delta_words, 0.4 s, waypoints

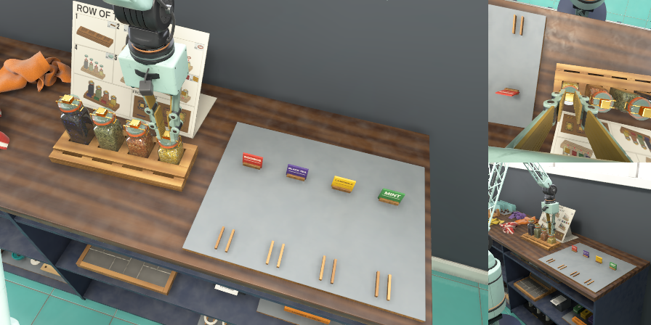R -167 702 652, 0 100 1, -97 0 24, 22. Base. Camera 1656, 3 78 62, 100 -4 0

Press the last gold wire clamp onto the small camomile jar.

R near 1 tipaway 0 open 13 B500500500
